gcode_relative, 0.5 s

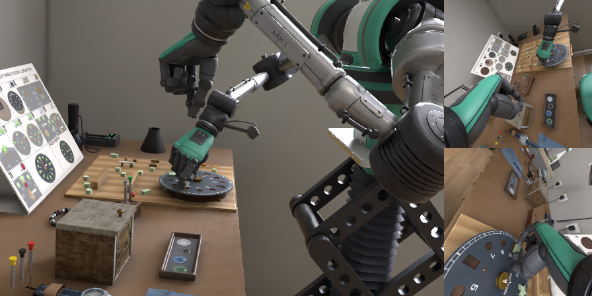R 412 -64 823, 28 -10 -95, 35 94 1, 8, tips 18 30 107, 18 62 108, 6 44 64, -10 41 57, -22 41 52. L 401 234 1062, -1 0 -100, -57 82 0, 0, tips 14 -40 123, 18 -51 126, 6 -44 68, -10 -42 60, -21 -40 54. Base. Camera 386 1011 1206, -5 -97 -26, -99 3 10

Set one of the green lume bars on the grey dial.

T1 G91 G1 X-1.4 Y0.0 Z-0.8 A0.0 B-0.2 C-0.1 S0.0
T1 M100 (ring) -0.9 1.4 -1.0
